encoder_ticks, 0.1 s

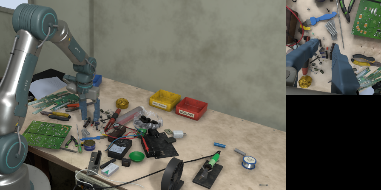R joints -52 26 110 0 44 -6, 337 397 801, -1 -1 -100, -85 52 0, 42. Torso joints 19. Camera 188 -929 1590, 26 85 -45, 96 -27 6
1452,2344,3300,2048,2552,1979,42,19

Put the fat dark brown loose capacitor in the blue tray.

1439,2365,3309,2053,2519,1984,42,19
